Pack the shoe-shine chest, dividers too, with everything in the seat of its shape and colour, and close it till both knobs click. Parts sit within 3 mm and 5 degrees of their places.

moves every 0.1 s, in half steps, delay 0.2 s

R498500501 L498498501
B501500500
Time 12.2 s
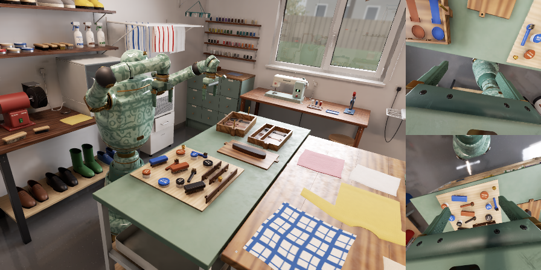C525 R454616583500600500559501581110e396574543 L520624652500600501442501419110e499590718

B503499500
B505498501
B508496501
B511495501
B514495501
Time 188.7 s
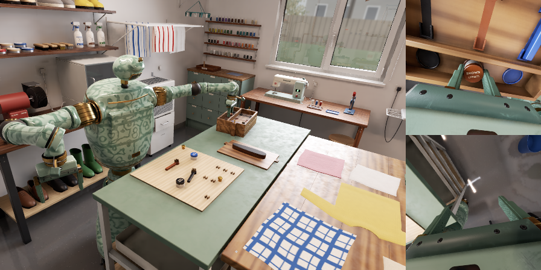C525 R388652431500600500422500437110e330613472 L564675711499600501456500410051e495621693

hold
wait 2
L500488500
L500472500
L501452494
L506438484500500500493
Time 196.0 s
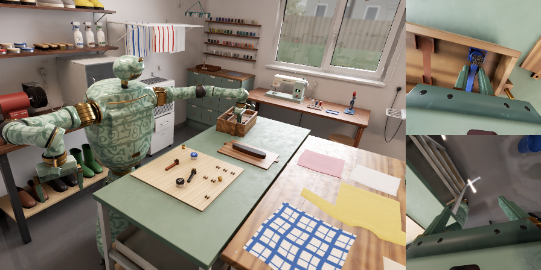C525 R388652431500600500422500437110e331613472 L577677677502600500456500410023e504621682

L495442493
L490422483500500500503
L474420457
L459432429
L448460407
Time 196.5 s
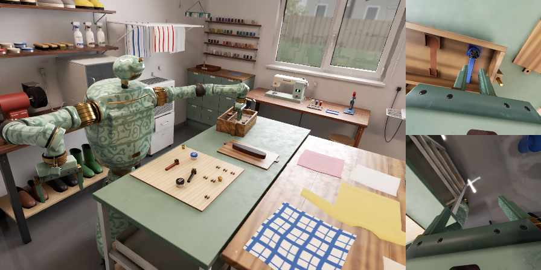C525 R388652431500600500422500437110e331613472 L576663673502600499456500410026e503618683

L439486391500500503505
L436504386
L436514386500500503503
L436516383
L436516383
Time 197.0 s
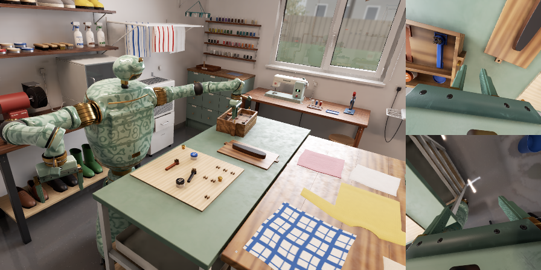C525 R388652431500600500422500437110e331613472 L563656650503600500456501410031e501618686

L436516386e524492468
L436518386498500504505e529486457
L437516385e532490448
L435516382498502501503
L436516383
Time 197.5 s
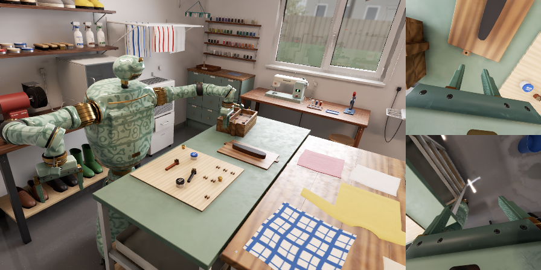C525 R388652431500600500423500437110e331613472 L546660619502600500456501410039e506617679

L434516385500500503500
L436516386
L436516383498500501505
L437516385498500501500
L437516388498500501503
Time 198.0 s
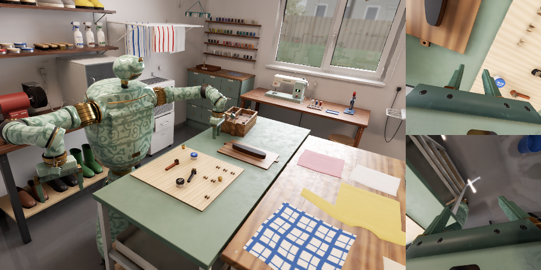C525 R388652431500600500422500437110e330613472 L528665584501600501456501410047e516615653

L436516386
L436516383498500501500
L436516383
L437516385498500501505
L437514388
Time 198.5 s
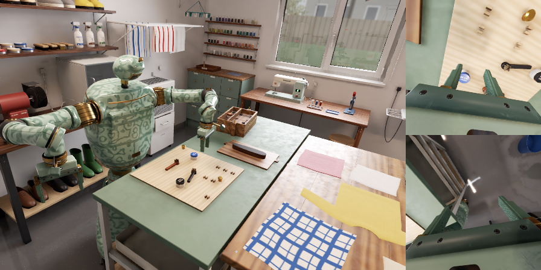C525 R388652431500600500422500437110e330613472 L513669556501600501456501410050e517614628

L436514386498500501503
L437516385
L438516387
L444518398
L451518415
